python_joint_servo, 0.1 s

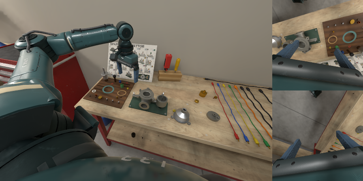R joints 125 71 -104 117 -71 103 -104, 362 -318 1101, -1 0 -100, 50 87 0, 110. L joints 109 71 -100 104 98 -95 28, 427 366 1036, 1 -1 -100, 10 100 -1, 110. Torso joints 398. Base. Head 38 42. Camera 96 52 1333, 59 46 -66, 61 -79 0
right.servo_j([2.189, 1.244, -1.811, 2.043, -1.233, 1.795, -1.810])
right.gripper.move(0.110)
left.servo_j([1.905, 1.232, -1.749, 1.817, 1.713, -1.666, 0.486])
left.gripper.move(0.110)
torso.move(0.398)
base.move(0.000, 0.000, 0.000)
head.move(0.661, 0.725)

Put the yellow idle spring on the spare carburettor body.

right.servo_j([2.189, 1.245, -1.812, 2.042, -1.234, 1.795, -1.811])
left.servo_j([1.905, 1.232, -1.749, 1.818, 1.713, -1.666, 0.487])
base.move(0.004, 0.028, -0.009)
